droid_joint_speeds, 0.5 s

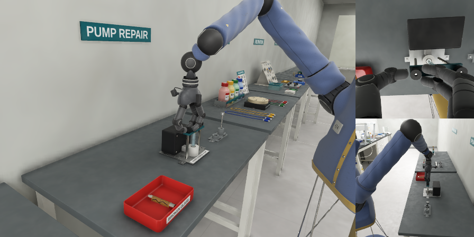R joints 138 11 -132 102 -51 40 -58, 741 5 950, -1 1 -100, -57 -82 0, 27, tips 0 -25 158, 15 25 160, -15 24 160. Torso joints 465. Camera 715 891 1289, 7 -95 -31, -99 -9 4

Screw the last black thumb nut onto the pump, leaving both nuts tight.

[0.17, -0.14, -0.27, 0.05, 0.42, 0.08, -1.81, 0.82, 0.000, 0.000, 0.000, 0.000, 0.000, 0.000, 0.000, 0.000, 0.000, 0.000]
